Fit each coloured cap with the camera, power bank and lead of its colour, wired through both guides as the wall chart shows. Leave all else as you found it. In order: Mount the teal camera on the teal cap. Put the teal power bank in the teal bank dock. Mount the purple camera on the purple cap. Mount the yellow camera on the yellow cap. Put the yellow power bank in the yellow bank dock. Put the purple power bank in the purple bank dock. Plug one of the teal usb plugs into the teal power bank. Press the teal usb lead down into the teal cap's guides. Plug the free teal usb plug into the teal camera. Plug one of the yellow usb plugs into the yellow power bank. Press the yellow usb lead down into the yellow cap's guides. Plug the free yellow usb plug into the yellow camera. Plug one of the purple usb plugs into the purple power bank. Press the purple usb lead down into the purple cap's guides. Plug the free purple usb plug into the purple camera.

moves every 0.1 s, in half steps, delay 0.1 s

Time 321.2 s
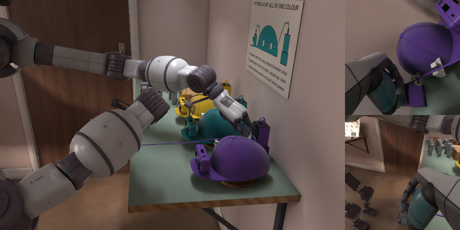C524 R450627468450587495490500600000t525544633i527570637m509556578e406613372 L564623482553584514454514588000t523449633i529436635m508444579e438582570

R510516497 L500512498
R507510495 L501508496
R503504490 L501506496
R502502486 L501504494
R502502486 L499504494
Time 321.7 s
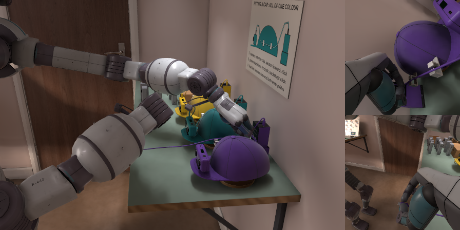C524 R451629466451587495490500600000t525544633i527570637m509556578e405614372 L564625481553584514454514588000t523449633i529436635m508444579e438582569

R502502488 L499504492
R504502488 L501504494
R504502488 L501504494
R504500486 L503504494
R504500488 L501502494
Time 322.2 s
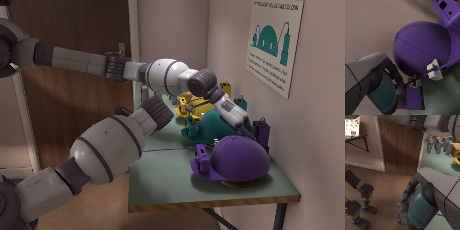C524 R452630463451587495490500600000t525544633i527570637m509556578e404613370 L564625480553584514455514588000t523449633i529436635m508444579e438583568

R506500489 L501502494
R511500495 L502506498
R518500500 L504510501
R522500505 L504512503
R523500507 L503512504
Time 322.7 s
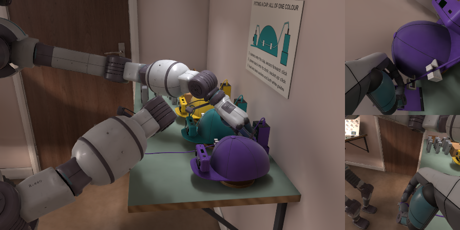C524 R455630462451587495490500600000t525544633i527570637m509556578e406613371 L564627479553584514455514588000t523449633i529436635m508444579e438583567

R522500505 L503512504
R518500504e511494506 L503510504
hold
R504500501
hold
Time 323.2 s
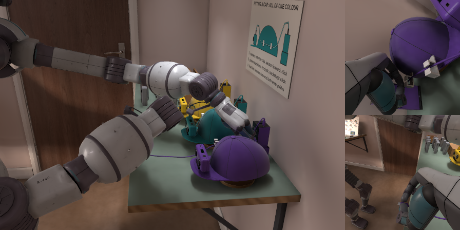C524 R458630463451587495490500600000t525544633i527570637m509556578e408612373 L565628480553584514455514588000t523449633i529436635m508444579e438584567

hold
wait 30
Rt501505498i501494496
hold
hold
hold
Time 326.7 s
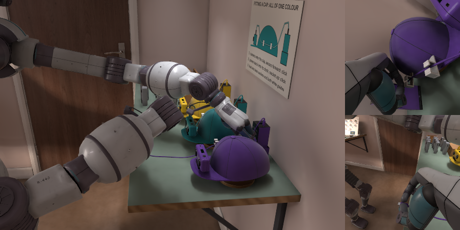C524 R458630463451587495490500600000t525543634i527569636m509556578e408612373 L565628480553584514455514588000t523449633i529436635m508444579e438584567

hold
hold
hold
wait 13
R529488510502502484500 L494482501
R556476518504502470500 L487458504
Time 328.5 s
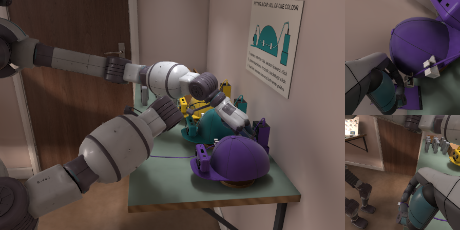C524 R459630463451587495490500600000t525543634i527569636m509556578e408612373 L565628480553584514455514588000t523449633i529436635m508444579e438584567

R571468524505502462500t501507496 L483434510500498500500
R568472521503500460500t501508496i501494497 L478428517e499466538
R566472519503500460500t501509495i501493496 L475428519e496466544
R563472514503500460500t502510495i502492496 L475432523498500498500t502495497i500503498m500501500e496472548
R557476512505502460500t502512494i502491495 L475444523497500496500t501497498i500501499m500500498
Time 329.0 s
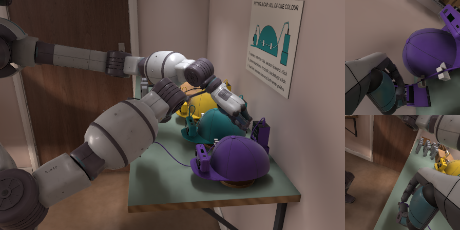C524 R479623468484599498491500600000t525543634i527569636m509556578e414608377 L559611484553583514454514588000t523450633i528436635m508444579e438577577

R555476509505502460500i502489495 L479454523495498493500t501499499i500499500m500501501
R552476507503500460500 L481466520495498491500m500501504
R550476507503500460500t502512493 L484474514495498491500m500501506
R548478506503500460500 L484480516495498491500
R548480506503500460500t502511494i502490494 L484478514495500489500i500501499m500500503
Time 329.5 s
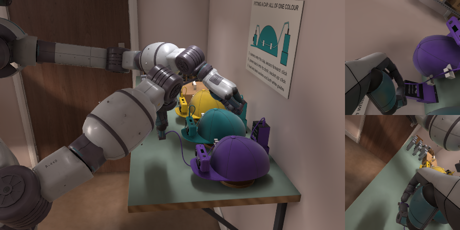C524 R492617470514599501492500600000t525543634i527569637m509556578e414607376 L555602488559580512454521586000t523450633i528434636m508445583e435577587

R548482504503500460500t501512494i502489493 L484478516495500489500
R546486504505500460500 L484478514495498489500
R542490502505500460500 L484484512494496487500
R542496500505500460500t502512494 L481490506494496485500
R541500497507500461500 L478500501492494481500
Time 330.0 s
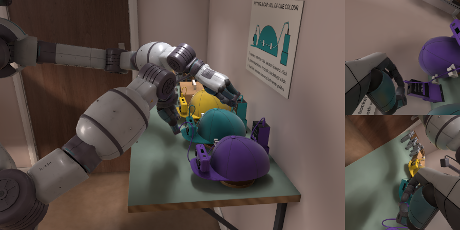C524 R505613471546589504492500600000t524544633i527569637m509556578e411609375 L551597492566574509455530584000t523450633i528434635m508445585e432582595

R539504497507498461500e468522484 L474504495491492475500
R537506495507498461500 L471516488492490469500
R539506495507498461500 L470520486490488466500e465604491
R535508495507500463500 L470526482491486464500e459618478
R534506490505500464500 L470524482491486464500e456622466
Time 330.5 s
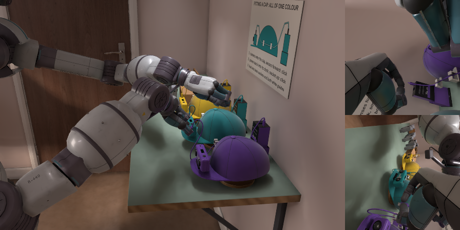C524 R516613471572569510490497599000t524544633i527569637m509556578e404616372 L545598490581558510457546578000t523450633i528434635m508445585e424603595

R526508483504500470500 L472524482492486467500e455614458
R520510474503498476500 L478520485492488473500
R511510465504500484500 L483514490495492479500
R503512460501500490500t502509496i502492495 L489510492498494486500
R499512464t502506497i501495496 L494504497499496490500
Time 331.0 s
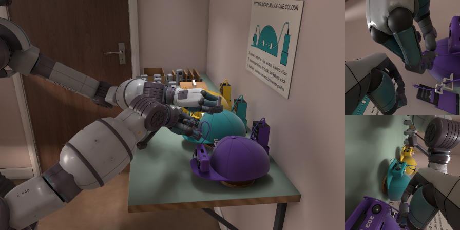C524 R522615464585552512489496599000t524544633i527569637m509556578e396619368 L540602486591539515463560570000t523450633i528434635m508445585e415624587

R498510469 Li501501499
R497508479 Lt501499498
R498506486i501494497
Lt500499499
hold
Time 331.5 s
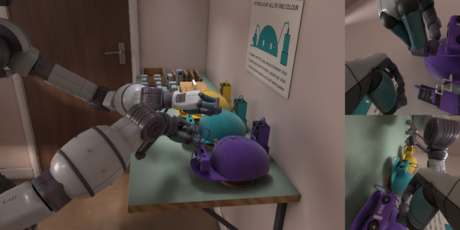C524 R521617459585551512489496599000t525543634i527570636m509556578e393618365 L539602486592537515464561570000t524450632i529434635m508445585e414625586

hold
R503504504
R505508507
R505512507t500505498i501495498
R502512502
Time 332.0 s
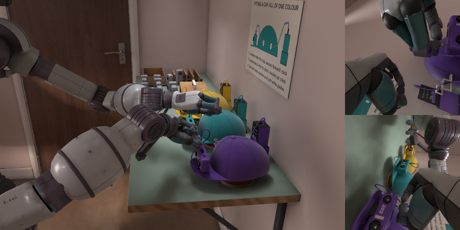C524 R522618460585551512489496599000t525543634i527570636m509556578e394619366 L539602486592537515464561570000t523450632i529434635m508445585e414626586

R500512500
R500510498m500499501
hold
hold
Rt501506497
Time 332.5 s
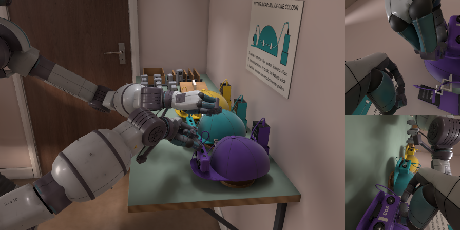C524 R522620460585551512489496599000t525544634i527570636m509555579e393620366 L539602486592537515464561570000t523450632i529434635m508445585e414625586

Rt501505497
Rt501506497
Rt501507497i501494497
Ri501493496
Rt501508496i501492495 Lt501498500
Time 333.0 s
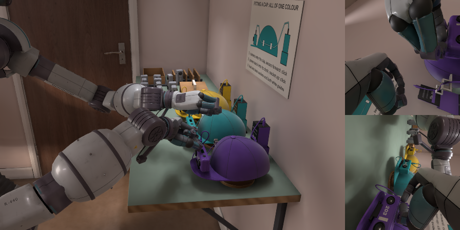C524 R522620460585551512489496599000t525544633i527570636m509555579e393620366 L539602486592537515464561570000t523450632i529434635m508445585e414626586

Rt502509496i502491495
Rt501505498i501495498
Rt500500501i500500501 Li499502500
Rt500499500i500501500
hold
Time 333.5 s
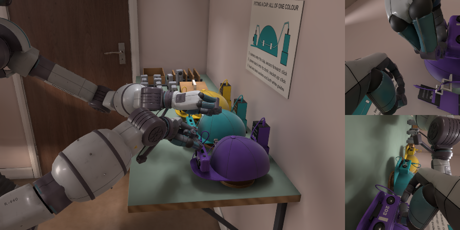C524 R522620460585551512489496599000t525544634i527570637m509555579e393620366 L539602486592537515464561570000t524450633i528434635m508445585e414626586

Rt500498500i500502500
Rt500498500
Rt500496500i499505500 Li501501499
Rt500497500i499506500
Rt500499500m500500501
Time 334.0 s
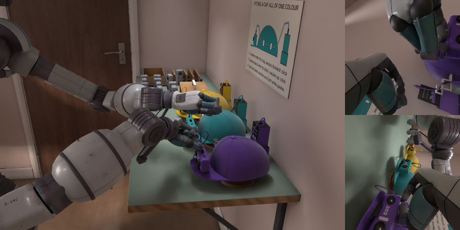C524 R522620460585551512489496599004t525540633i527573636m509555579e393620366 L539602486592537515464561570000t524450633i528434635m508445585e414626586

Rm500499506
R500494500506494501500i500500499m500500507
R504480499516484502500i500499499m500500507
R511472495522476503500m500500507
R517476494524474503500m500499506
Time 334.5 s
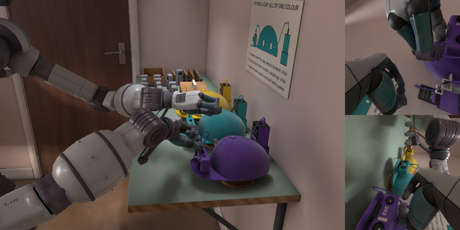C524 R522617460584551521482490598005t525540633i526576636m509555587e394620366 L539602486592537515464561570000t524450633i529434635m508445585e414625586

R517488496520478503500m500500505
R510496499512488502500
hold
hold
hold
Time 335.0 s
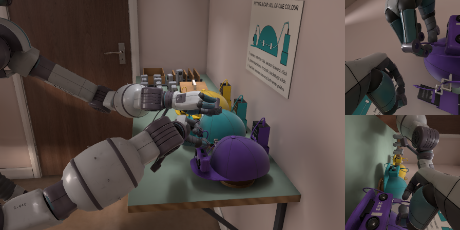C524 R525615460579549537470478593005t525540633i526576636m509555593e396622370 L539602486592537515464561570000t524450633i529434635m508445585e414625586

hold
hold
hold
hold
hold
